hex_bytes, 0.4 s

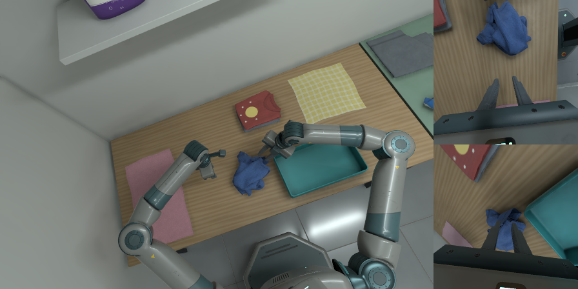R 1 1106 376, -44 90 -1, 74 36 -56, 32. L -234 1043 293, 0 100 0, 30 0 -95, 38. Base. Camera 1207, -19 91 37, 98 20 0

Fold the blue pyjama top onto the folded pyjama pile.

7D878086C6FA904B36C5E800800800800800800B40800800800
